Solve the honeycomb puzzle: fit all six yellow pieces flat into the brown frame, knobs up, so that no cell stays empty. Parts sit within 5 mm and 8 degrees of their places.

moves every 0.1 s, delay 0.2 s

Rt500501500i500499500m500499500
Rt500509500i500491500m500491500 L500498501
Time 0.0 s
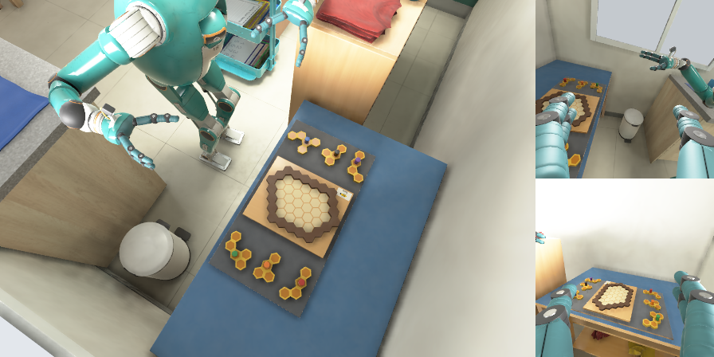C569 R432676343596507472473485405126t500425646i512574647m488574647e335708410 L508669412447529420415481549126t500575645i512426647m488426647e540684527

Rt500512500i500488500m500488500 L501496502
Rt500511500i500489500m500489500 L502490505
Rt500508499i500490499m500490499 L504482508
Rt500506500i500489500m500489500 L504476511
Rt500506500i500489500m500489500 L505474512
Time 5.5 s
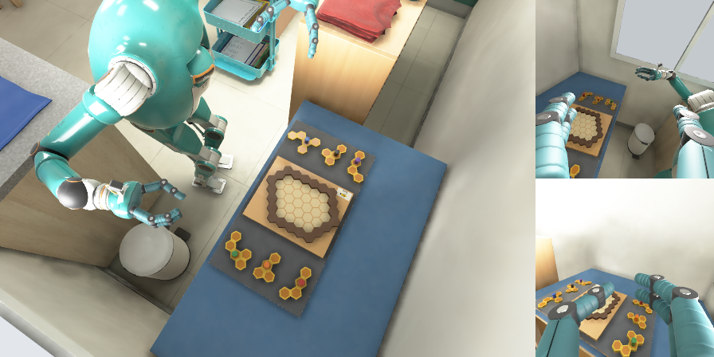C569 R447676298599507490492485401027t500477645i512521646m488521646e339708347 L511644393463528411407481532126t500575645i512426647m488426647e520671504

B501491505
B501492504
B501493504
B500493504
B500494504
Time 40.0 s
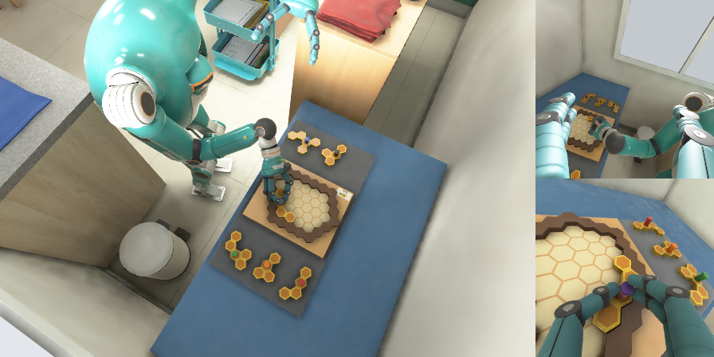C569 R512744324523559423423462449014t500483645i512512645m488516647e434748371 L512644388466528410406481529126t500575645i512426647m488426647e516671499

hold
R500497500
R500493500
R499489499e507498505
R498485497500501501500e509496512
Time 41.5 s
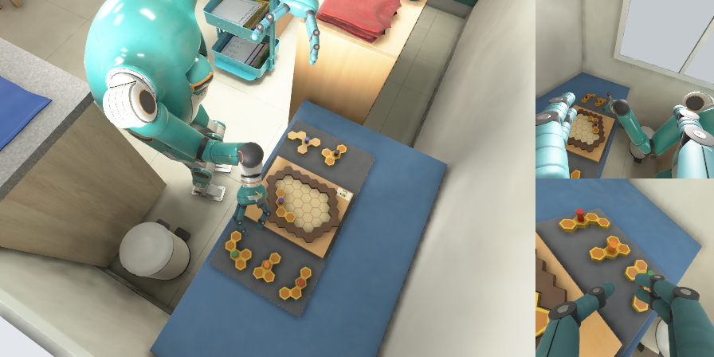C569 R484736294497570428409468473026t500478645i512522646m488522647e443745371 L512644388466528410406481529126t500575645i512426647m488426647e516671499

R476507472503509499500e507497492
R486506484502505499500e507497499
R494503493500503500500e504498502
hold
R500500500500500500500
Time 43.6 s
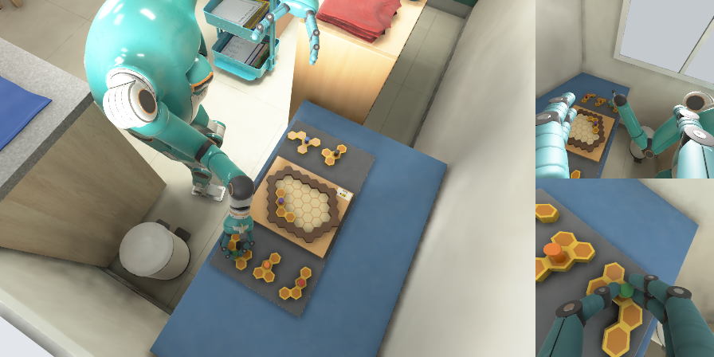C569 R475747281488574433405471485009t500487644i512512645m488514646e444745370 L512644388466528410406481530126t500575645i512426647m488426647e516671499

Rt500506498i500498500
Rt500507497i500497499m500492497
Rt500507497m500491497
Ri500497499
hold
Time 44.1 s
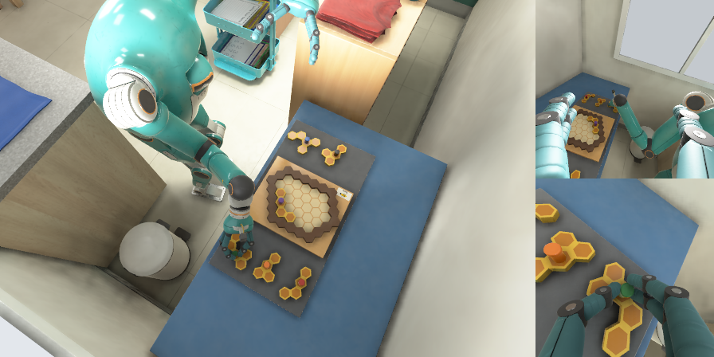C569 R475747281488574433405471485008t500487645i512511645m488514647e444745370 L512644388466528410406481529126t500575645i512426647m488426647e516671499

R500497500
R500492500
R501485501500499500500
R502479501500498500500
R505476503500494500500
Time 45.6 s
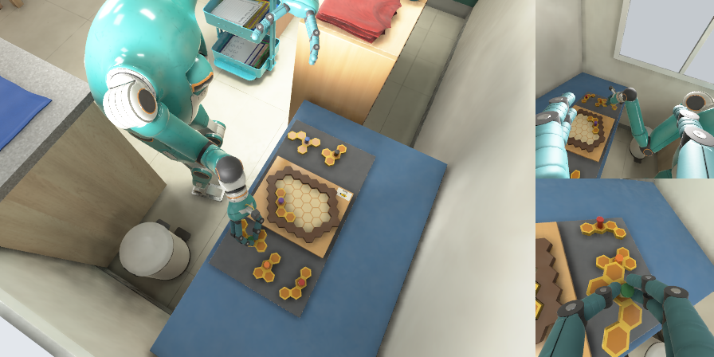C569 R490731291527573438431470434007t500487645i512510645m488513647e445745367 L512644388466528410406481530126t500575645i512426647m488426647e516671499

R515500510500481500500
R515500510500481500500
R515500510500481500500
R515500510500481500500e495502489
R515500510500481500500
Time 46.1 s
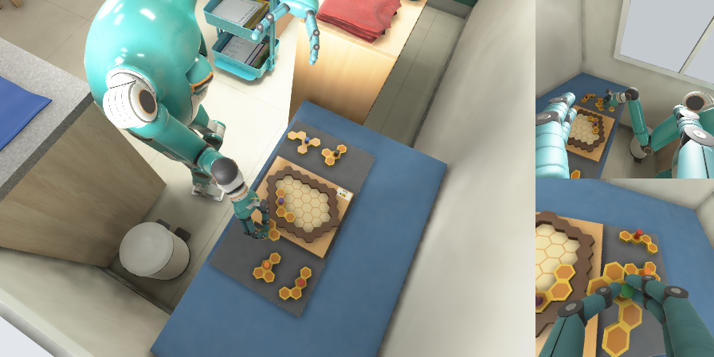C569 R499731297547573451459469414007t500487645i512510645m488513647e443746365 L512644388466528410406481530126t500575645i512426647m488426647e516671499

R515500510500481500500
R515500510500481500500m500490497
R515500510500481500500
R516500510500482500500
R516500509500482500500m500491496
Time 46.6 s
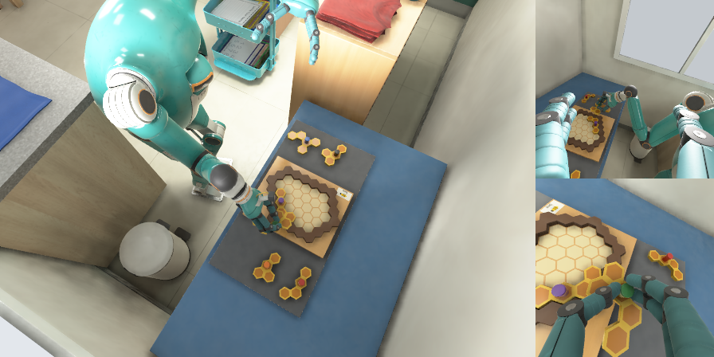C569 R507731302560573468489468406007t500487645i512510645m488513647e442746360 L512644388466528410406481529126t500575645i512426647m488426647e516671499

R516500510500481499500
R516499510499481499500
R515500509499481500500
R516500509500481500500
R516500510500481500500
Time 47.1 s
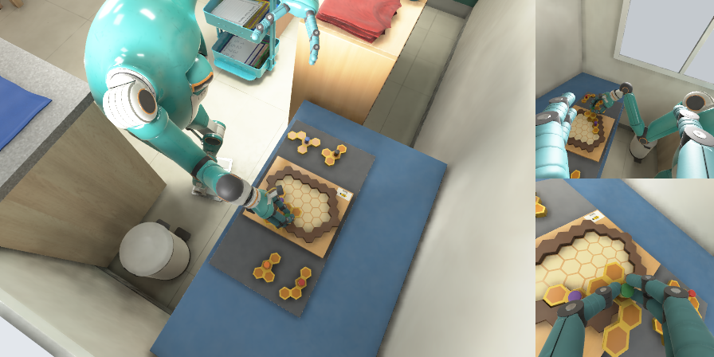C569 R516731308568573490522467408007t500487645i512510645m488513647e443744353 L512644388466528410406481529126t500575645i512426647m488426647e516671499

R516499510500481500500e505494482
R516499510500481499500e499494473
R517500509500481499500t500507497m500490496e495493468
R516501509500481499500e495490467
R516502510500481500500t500509497i500497499m500489496e496488468
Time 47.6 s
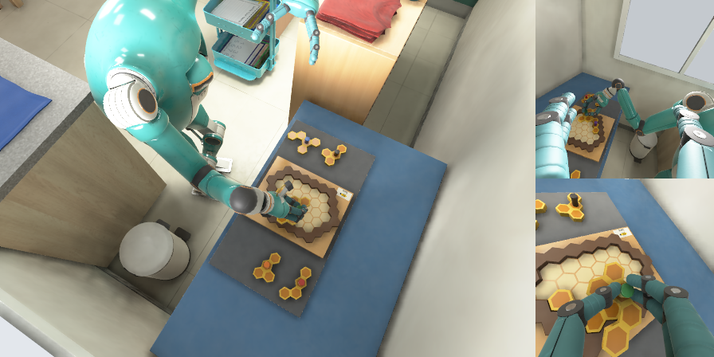C569 R525731314567573515554467422007t500487645i512510645m488513647e446741343 L512644388466528410406481529126t500575645i512426647m488426647e516671499

R517505510500481500500t500510496i500496499m500488495e497486470
R517507510500481499500e499485473
R517508510500482499500t500511496m500487495e506486481
R516509509500483499500e513487491
R515508509500483499500t500508496i500498499m500488495
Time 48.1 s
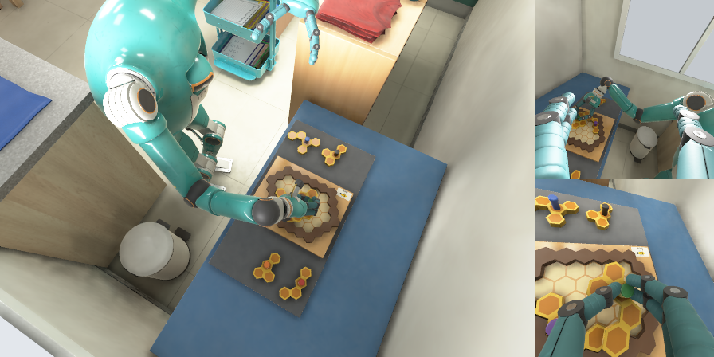C569 R534734319557573537578466447006t500488645i512509645m488513647e444734326 L512644388466528410406481529126t500575645i512426647m488426647e516671499

R511507507500487499500t500506498i500499500m500489496
R506506504500493500500
R503503502500497500500
Rt500507497m500490496
hold
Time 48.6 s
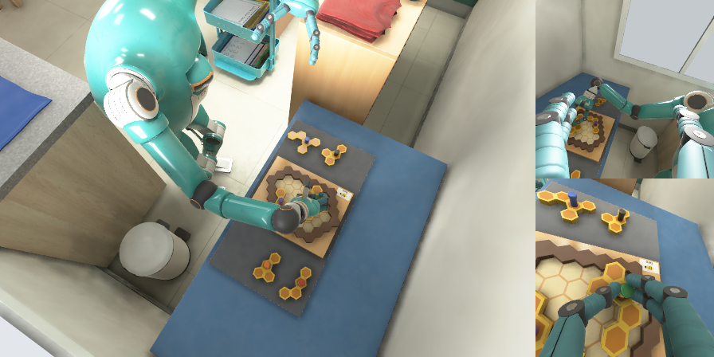C569 R540738323548573550588466466007t500487645i512510646m488513647e451728323 L512644388466528410406481529126t500575645i512426647m488426647e516671499

hold
hold
R500501500499499501500
R500503500499498503500
R500504500499497503500
R500505500499498503500
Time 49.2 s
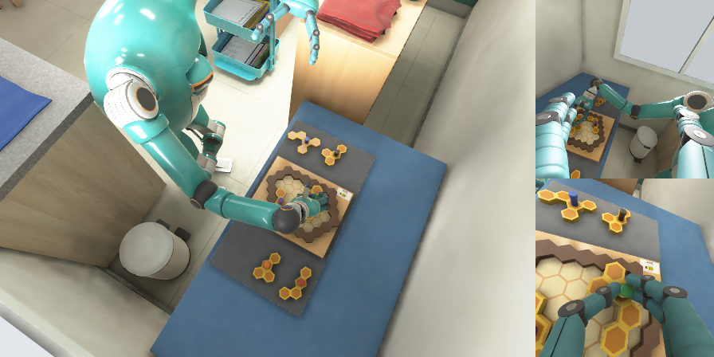C569 R540738323547573550588466467007t500487645i512510646m488513647e451728323 L512644388466528410406481530126t500575645i512426647m488426647e516671499

R500505500
R500504500
R500505500500499500500
R500505500
R500504500
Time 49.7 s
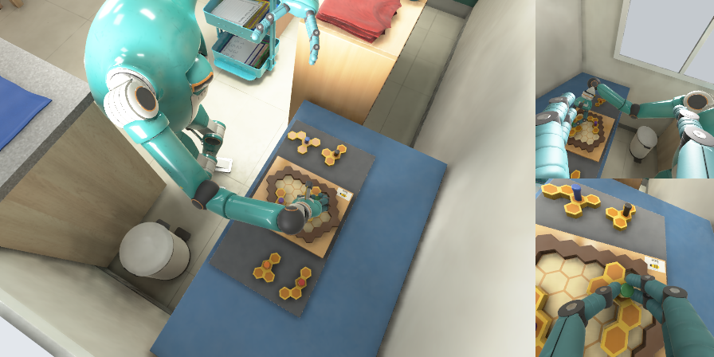C569 R540741323542575550590470469007t500487645i512510646m488513647e452727323 L512644388466528410406481530126t500575645i512426647m488426647e516671499

R499505500
R499505500
R500504500
R500503500
hold
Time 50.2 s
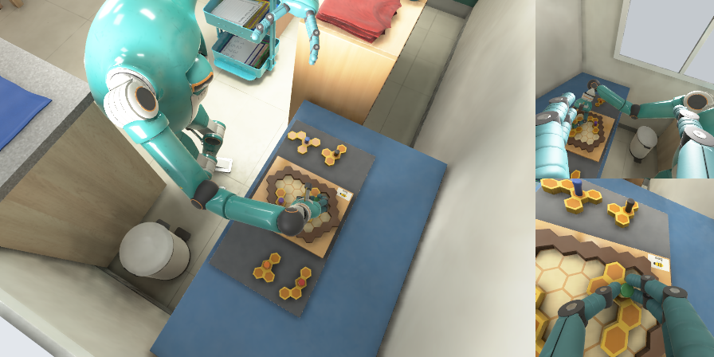C569 R539744323542576550590470470007t500487645i512510646m488513647e451727323 L512644388466528410406481529126t500575645i512426647m488426647e516671499

Rt500508497
Rt500509496i500497498m500488495
Rt500510496
R500501500t500505498i500498499m500494498
Rt500499500i500500501m500501500
R500500500t500498500i500502501m500502500
Rt500497500i500503500m500503500
Rt500496500i500504500m500503500
Rt500493500i500510500m500507500
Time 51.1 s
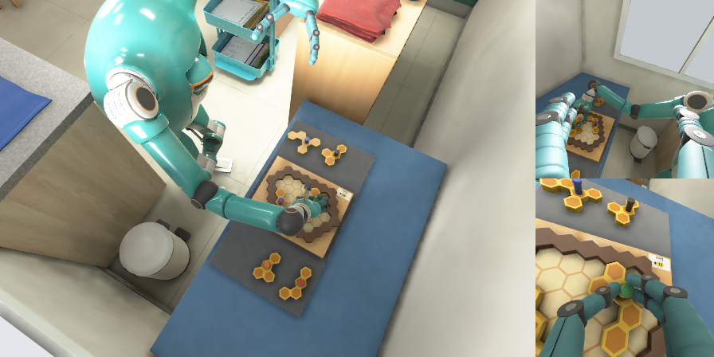C569 R539744323542575550590469470009t500486645i512511646m488515647e451727323 L512644388466528410406481529126t500575645i512426647m488426647e516671499

Ri500509501m500505500
Rt500495501
hold
R500498500t500499500
R501495500
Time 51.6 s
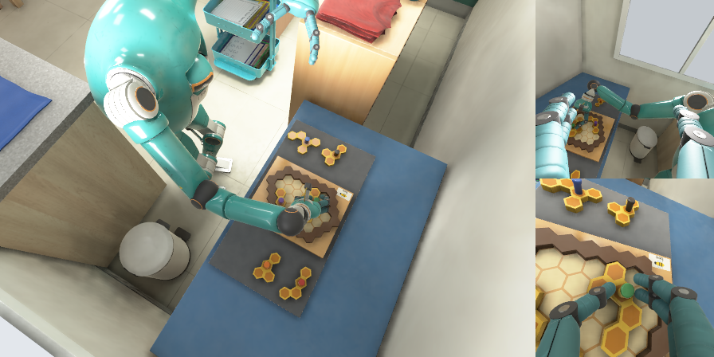C569 R539744323542576550590470470025t500478645i512521646m488521647e451727323 L512644388466528410406481530126t500575645i512426647m488426647e516671499

R503491505
R506487512501499500500
R511488524501498500500
R517491536501497500500
R521495544502496500500
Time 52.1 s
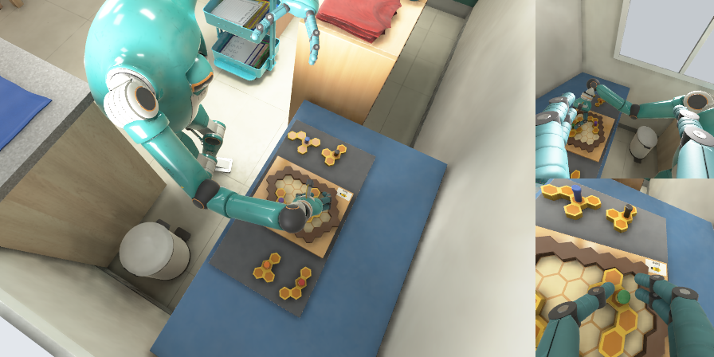C569 R541740326542575551591469470026t500478645i512521646m488521647e453726323 L512644388466528410406481530126t500575645i512426647m488426647e516671499

R523498547502496500500
R523501548502496499500
R523501548502496499500
R522502545502496500500
R520503541502496500500
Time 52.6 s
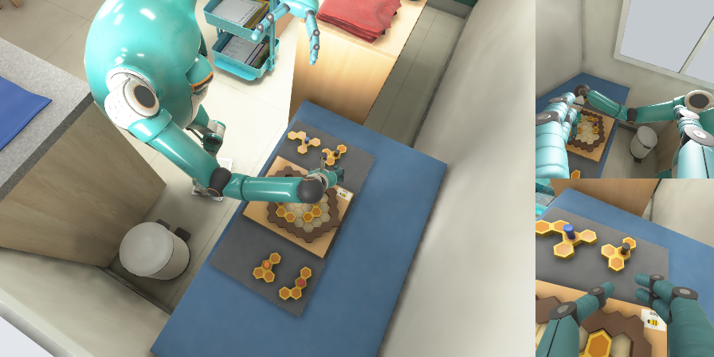C569 R552738349538573556592470476026t500478645i512521646m488521647e463725333 L512644388466528410406481529126t500575645i512426647m488426647e516671499

R515504531502497500500
R509503518
R503501508
hold
R500500500
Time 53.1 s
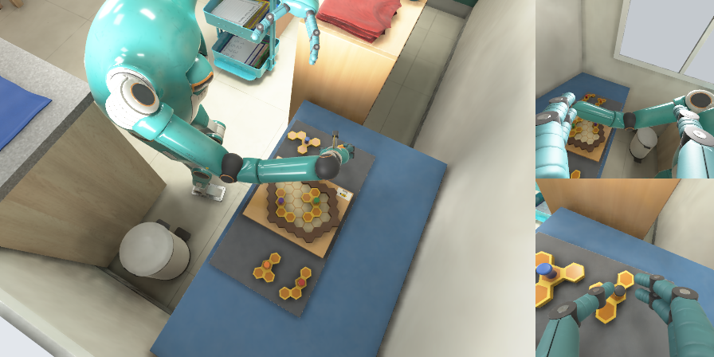C569 R562739368535572561594471481026t500478645i512521646m488521647e471721343 L512644388466528410406481529126t500575645i512426647m488426647e516671499

hold
hold
R500504500
R499509500500499499500
R498513500
R498514500i500499500m500499500
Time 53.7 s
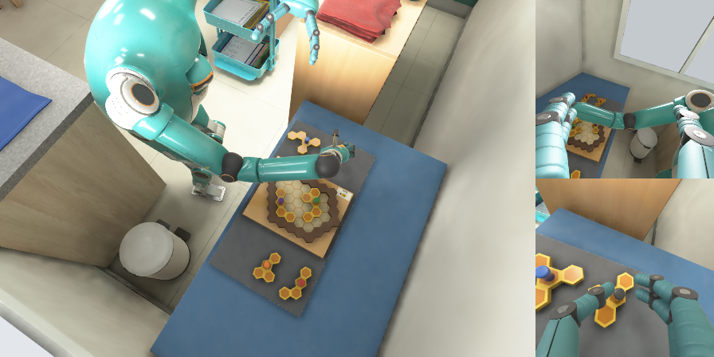C569 R562740368535571561594471480026t500478645i512521646m488521647e471722343 L512644388466528410406481529126t500575645i512426647m488426647e516671499

R499513500t500509500i500491500m500490500
R500510500t500501500i500499500m500498500
R500506500t500506498i500495498m500495498
Rt500505500i500495500m500494500
R500501500t500504500i500496500m500495500
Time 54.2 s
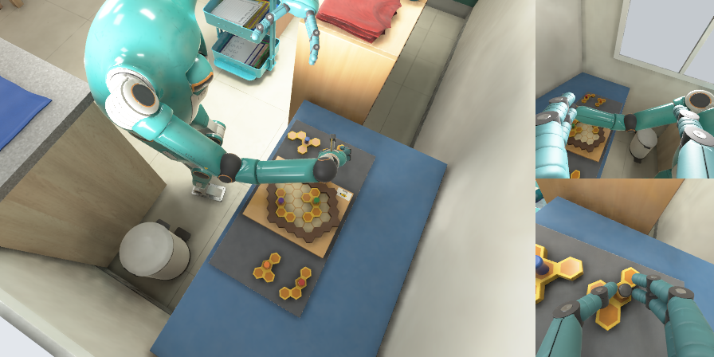C569 R561747369535571561594470481018t500482645i512517646m488517647e469724344 L512644388466528410406481529126t500575645i512426647m488426647e516671499

Rt500498501i500497501
Rt500501500i500500499m500498499
Rt500506498i500497499m500495498
Rt500512495i500493497m500492496
Rt500512495i500492497m500490496
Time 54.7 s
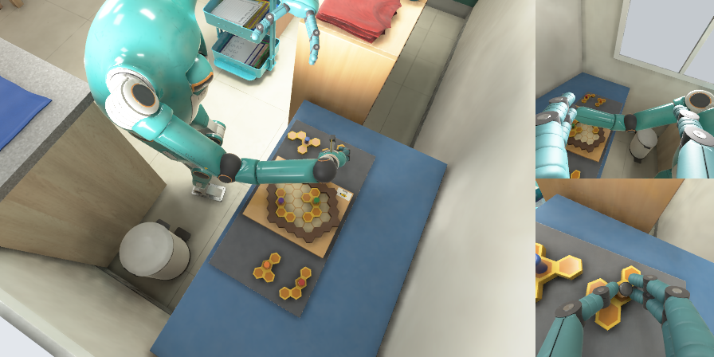C569 R561747368535571561594470481012t500484645i512513646m488513647e469724344 L512644388466528410406481529126t500575645i512426647m488426647e516671499

Rt500509496i500495498
Rt500506498i500498500m500492498
hold
R500497500m500492497
R500492500t500507498i500497499
R500485500
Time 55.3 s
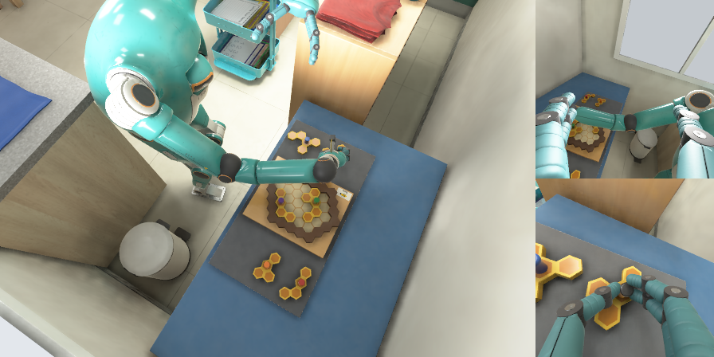C569 R561747369535571561594470481008t500487645i512510645m488512647e469724344 L512644388466528410406481529126t500575645i512426647m488426647e516671499

R500479500
R499475499500502500500e504497501
R497475497500505500500
R495479495500509500500
R492484492500514500500
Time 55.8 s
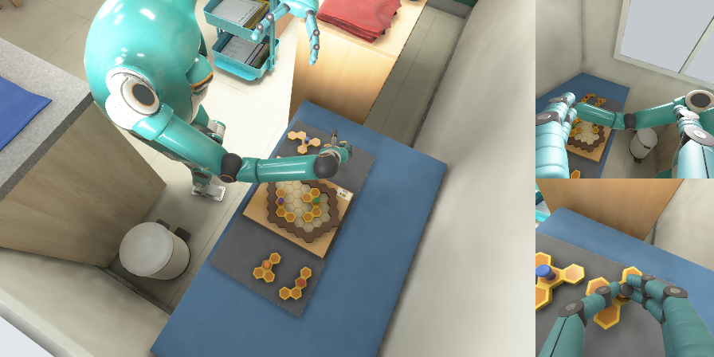C569 R561737368537571560593470479007t500486645i512510645m488512646e470723343 L512644388466528410406481530126t500575645i512426647m488426647e516671499

R490491491500517500500
R489497491499518500500
R490500491499518500500
R490500491500519499500
R489500491500519499500
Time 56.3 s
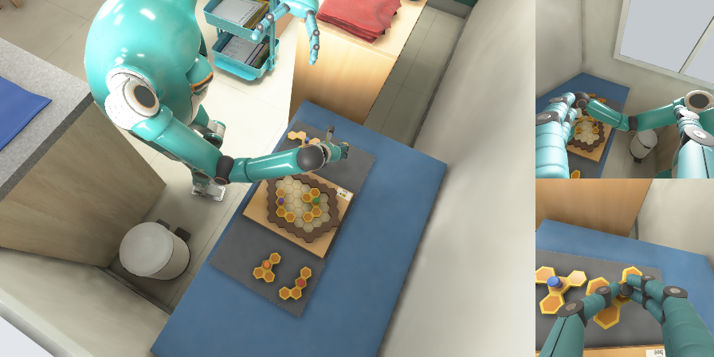C569 R557731364551572548585469457007t500486645i512510645m488512646e464729344 L512644388466528410406481530126t500575645i512426647m488426647e516671499

R489500491500519500500
R490500490499519500500
R490500491499518500500
R490501491499518500500
R490501491499519500500
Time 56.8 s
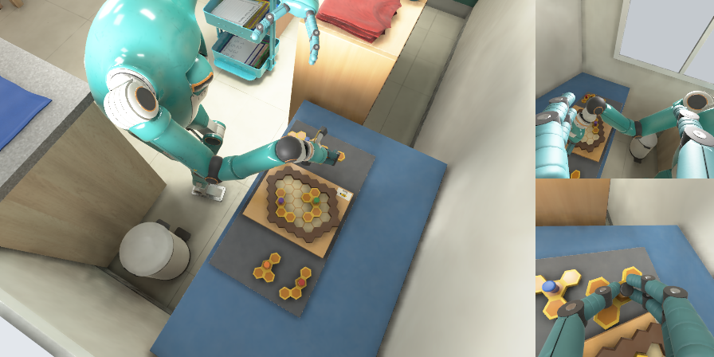C569 R552731358565571526563468430007t500486645i512510645m488512646e455737348 L512644388466528410406481530126t500575645i512426647m488426647e516671499

R490500491499519500500
R490500491499519500500
R490500491500519500500
R490500491500519500500
R490500492499519501500
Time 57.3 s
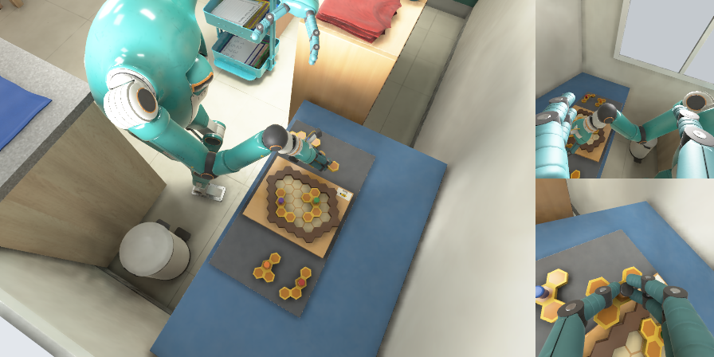C569 R545731352570571498531467411007t500486645i512510645m488512646e449742355 L512644388466528410406481530126t500575645i512426647m488426647e516671499

R490500491499519501500
R491500491499518500500
R491500491499518500500
R491500491499519501500
R491500491499519501500
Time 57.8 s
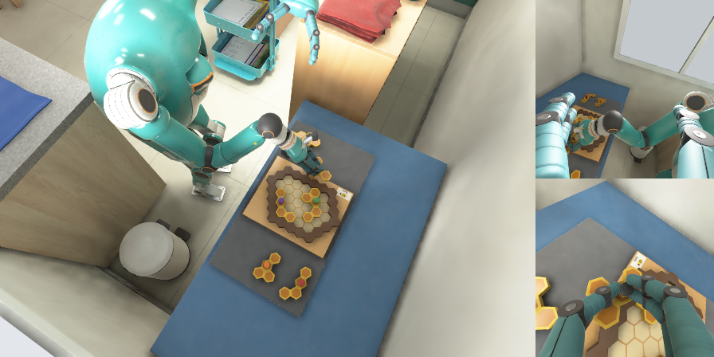C569 R540731347566571475502466406007t500486645i512510645m488512646e449743361 L512644388466528410406481530126t500575645i512426647m488426647e516671499

R491500491499519501500
R491500491499519501500
R492500491499519500500
R492501491499519500500e505496517
R491502491500519501500e505495520
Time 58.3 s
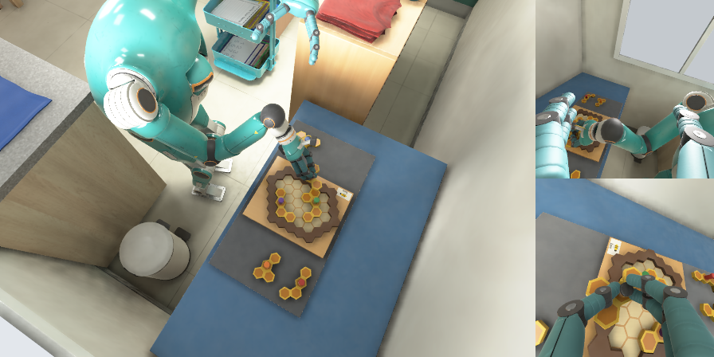C569 R535731342552571453469465412007t500486645i512510645m488512646e451742367 L512644388466528410406481530126t500575645i512426647m488426647e516671499

R491505491500519501500t500509496i500496498m500492497e505495514
R491507490499519501500t500508497i500497499e504496509
R492509490499519501500e504496515
R493509491499517501500e504495516
R493509493500514501500i500496498
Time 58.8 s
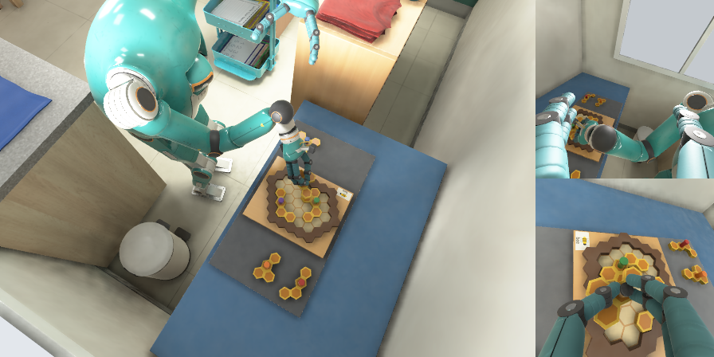C569 R529733336531571437440464429007t500487645i512510645m488512646e453740374 L512644388466528410406481529126t500575645i512426647m488426647e516671499

R495507495500510500500i500497499
R497506497500506500500
hold
hold
hold
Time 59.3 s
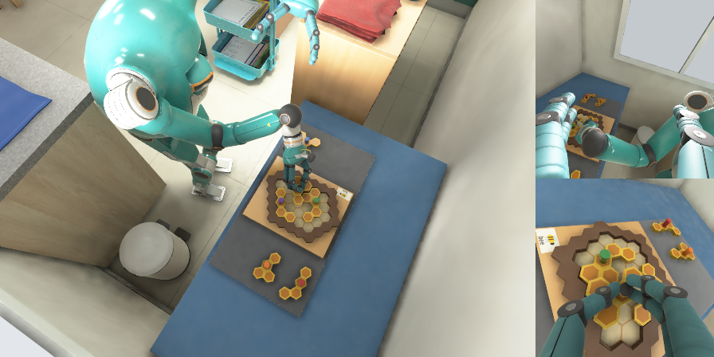C569 R526738332515571431425463445007t500487645i512510645m488512646e455738379 L512644388466528410406481529126t500575645i512426647m488426647e516671499

R500501500500499499500
R500504500500497497500
R500505500500497496500
R500505500500498497500
R501505500
R501505500
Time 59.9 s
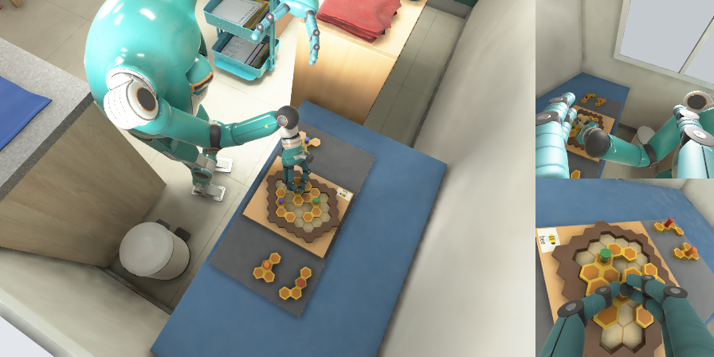C569 R526739332520570432425466443007t500487645i512510645m488512646e452740379 L512644388466528410406481529126t500575645i512426647m488426647e516671499

R500505500
R499505500
R500505500
R500505500
R500505500
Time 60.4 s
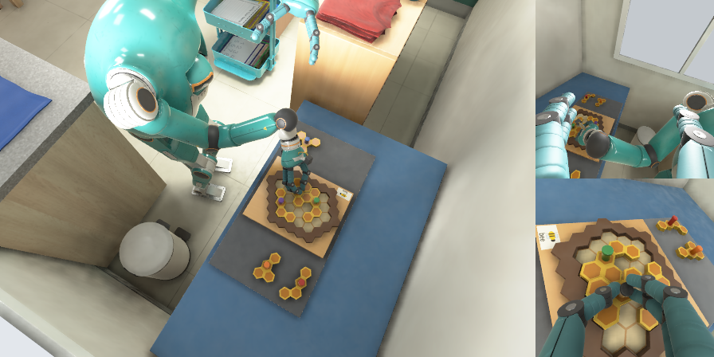C569 R526742332521570432425466443007t500487645i512510645m488512646e451740379 L512644388466528410406481529126t500575645i512426647m488426647e516671499

R500504501
R500503501
hold
hold
R500501500501500500500t500506498m500494498
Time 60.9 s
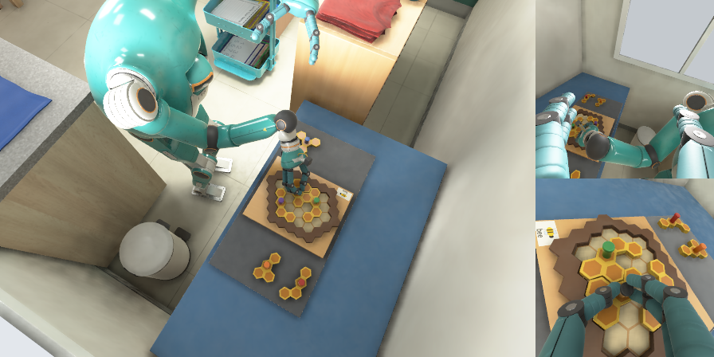C569 R526744333521570432425467443007t500487645i512510646m488512646e450741380 L512644388466528410406481530126t500575645i512426647m488426647e516671499

R500500500t500502500i500499500m500498500
Rt500499500i500501500m500501500
Rt500498500i500502500m500502500
Rt500496500i500504500m500503500
Rt500495500i500505500m500504500
Rt500493500i500510501m500507500
hold
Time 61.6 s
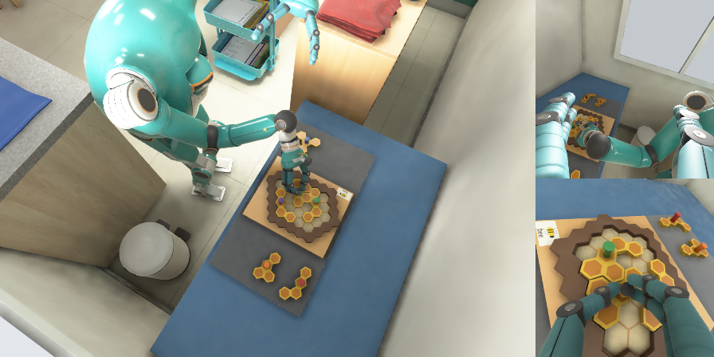C569 R526744333521571432425467442013t500484646i512513646m488515647e450741380 L512644388466528410406481529126t500575645i512426647m488426647e516671499

Ri500505501
Ri500502500
R500496500
R500493501
R502489508
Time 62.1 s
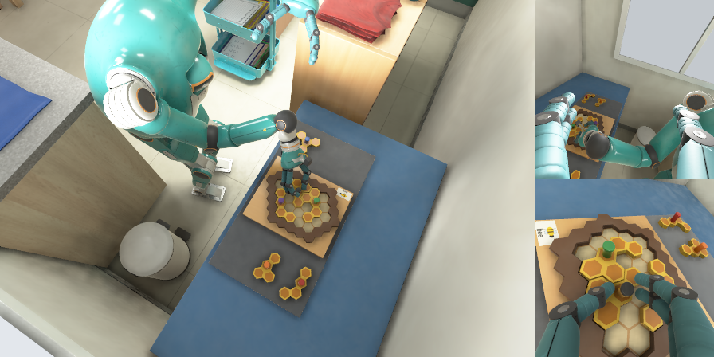C569 R526744333521571432425467442027t500478645i512521647m488522647e450741380 L512644388466528410406481530126t500575645i512426647m488426647e516671499

R504487518
R506488532501499499500
R508492544
R510496551e506490520
R510499552501500500500e508492511
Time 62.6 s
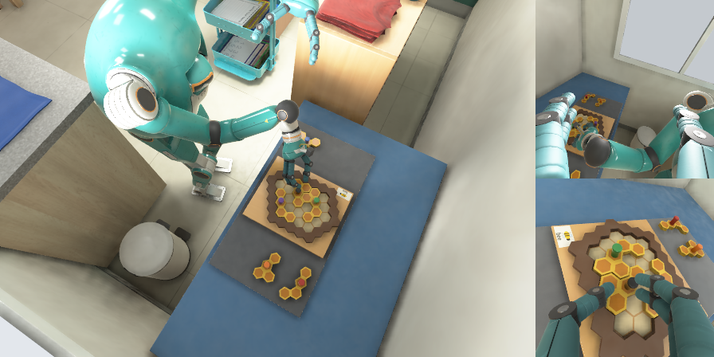C569 R528738341522571433425468442027t500478645i512522646m488522647e452738384 L512644388466528410406481530126t500575645i512426647m488426647e516671499

R510501552502499499500e508491510
R510502551e509490509
R509503549502499499500e509488510
R507504543e510489507
R505503529e508492504
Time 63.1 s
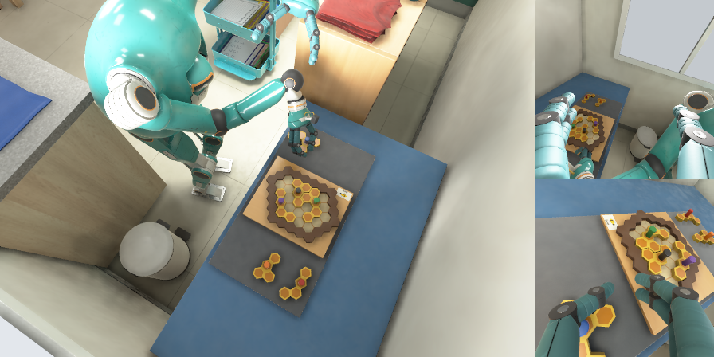C569 R534738369523572434426470441027t500478645i512522646m488522647e457733392 L512644388466528410406481530126t500575645i512426647m488426647e516671499

R503503514
R501502506
hold
hold
hold
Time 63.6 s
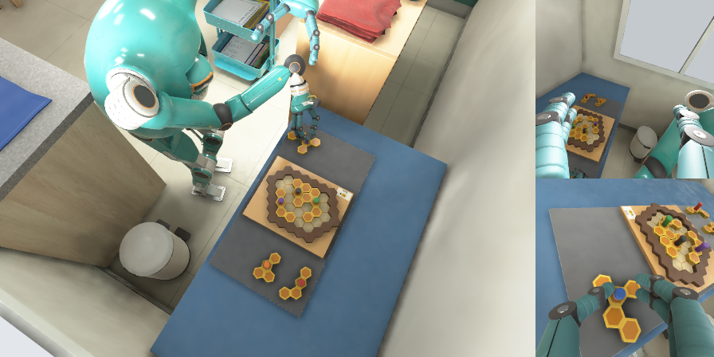C569 R536740383524572435426471440027t500478645i512522646m488522647e460729394 L512644388466528410406481529126t500575645i512426647m488426647e516671499

R501505499
R502510500501500500500
R502514500
R501514500t500504500i500496500m500495500
R500511500t500511500i500489500m500489500
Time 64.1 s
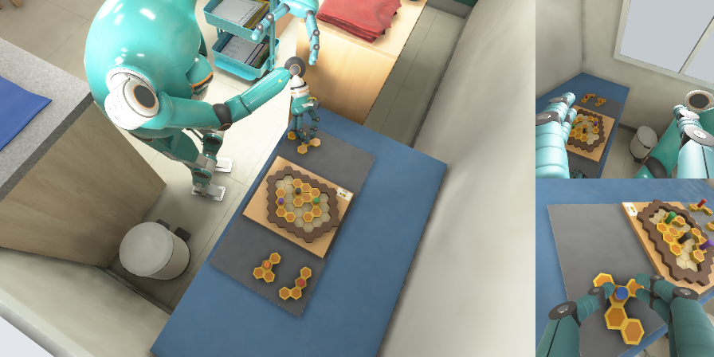C569 R537742383524573436426471440027t500478645i512522646m488522647e459730394 L512644388466528410406481529126t500575645i512426647m488426647e516671499

R500508500t500504499i500498499m500496499
R500505500t500502500i500498500m500497500
Rt500501500i500499500m500498499
Rt500507498i500495499m500494498
Rt500511496i500491497m500491497
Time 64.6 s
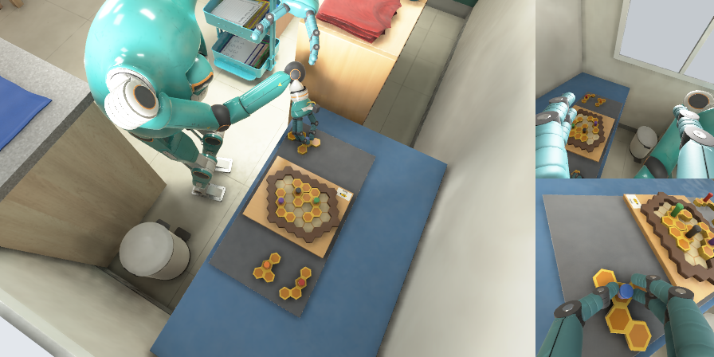C569 R537747382524573436426471440015t500484645i512516646m488516647e458731394 L512644388466528410406481529126t500575645i512426647m488426647e516671499

Rt500511496m500491497
Rt500508497m500491497
Rt500505498i500499500
Rt500505498
hold
Rt500506498i500499500
R500499500
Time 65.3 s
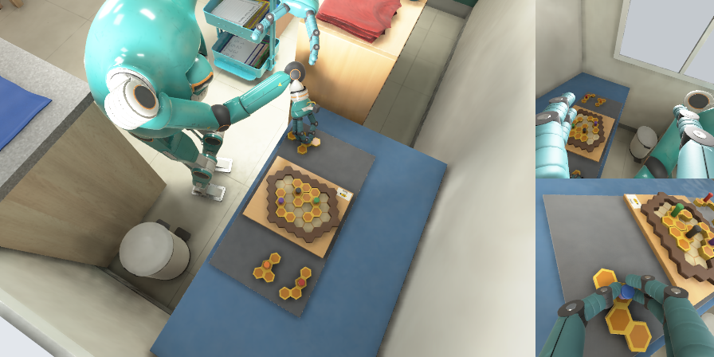C569 R537747382524573436426471440006t500488644i512509644m488514646e458731394 L512644388466528410406481529126t500575645i512426647m488426647e516671499

R500495500
R500490500
R500483499500499500500
R500477497500497500500
R499475493500493500500
R497476489500488500500
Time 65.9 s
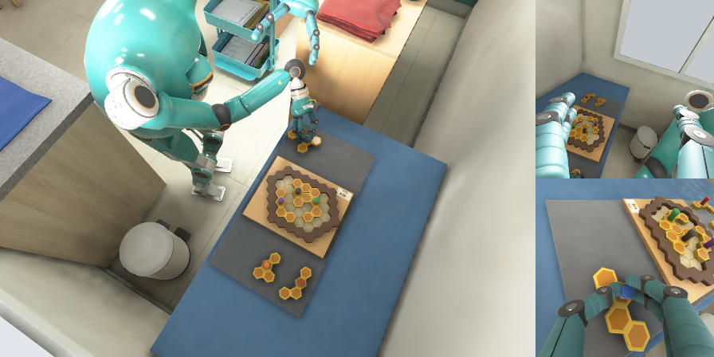C569 R537742382525573436427471438006t500488645i512509645m488514646e459730394 L512644388466528410406481530126t500575645i512426647m488426647e516671499

R496482485500484501500e496511482
R496487483499482501500
R497493482499482500500
R497498482500481500500
R496500482500481500500
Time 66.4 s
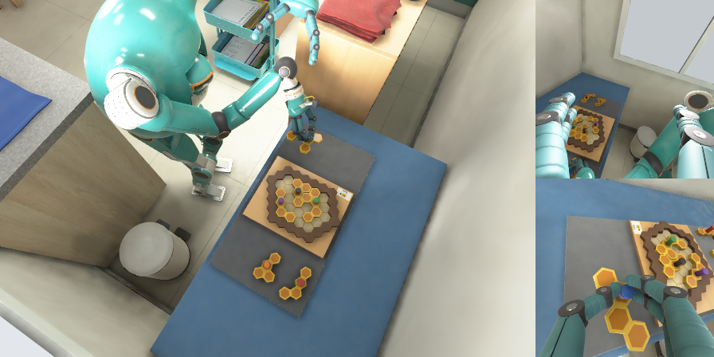C569 R536732376539573444443471423006t500488645i512509645m488514646e457734387 L512644388466528410406481530126t500575645i512426647m488426647e516671499

R496500482499482500500
R496500482499482500500
R497500481500481500500e490510474
R497500482500481500500e491508473
R497500482500482501500
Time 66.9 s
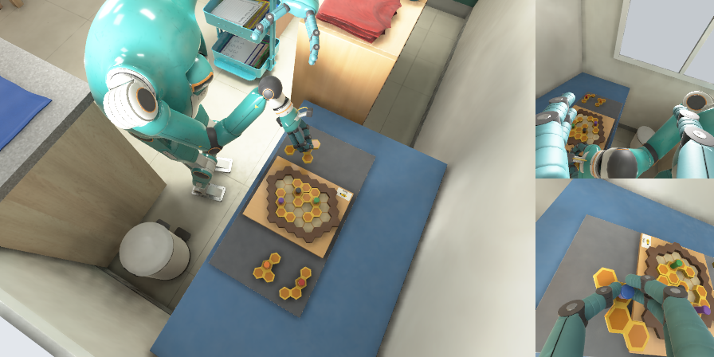C569 R534731366557573462477470407006t500488645i512509645m488514646e449742373 L512644388466528410406481530126t500575645i512426647m488426647e516671499

R497500482500482500500
R497500482499481500500
R496500482499481500500
R497500481500481500500
R497500481500481500500
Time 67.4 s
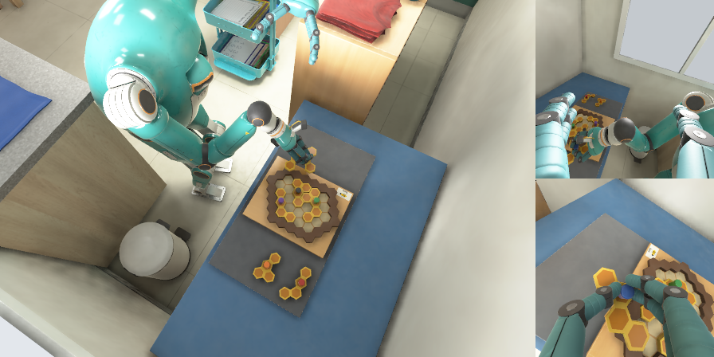C569 R532731357566573482508469405006t500488645i512509645m488514646e445745363 L512644388466528410406481529126t500575645i512426647m488426647e516671499

R497500482500481500500
R497500482500482500500i500498499m500490497
R498500482500482500500
R498500482500481500500
R498500482500481500500
